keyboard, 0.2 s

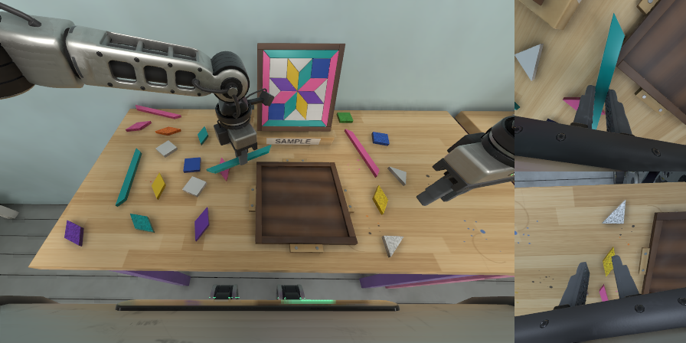R 326 303 158, 0 100 0, -98 0 -19, 33. L -41 372 308, 3 100 1, 43 0 -90, 16. Base. Head 0 55. Camera 1285, 0 82 57, 100 0 0

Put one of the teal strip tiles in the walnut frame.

L> d61 f3 s4 e11 x16
